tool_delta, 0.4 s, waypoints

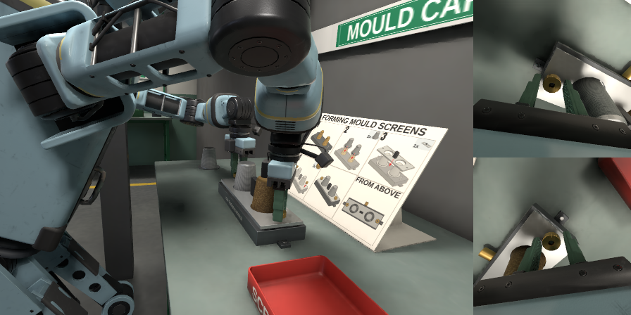R 106 251 567, 0 100 1, -31 1 -95, 39. L 15 251 854, 0 100 1, 52 1 -86, 39. Base. Camera 318, 1 23 97, 100 -4 0

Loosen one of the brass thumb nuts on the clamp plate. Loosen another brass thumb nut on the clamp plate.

R500500500500501603500 L501500500499500604500 B500500500
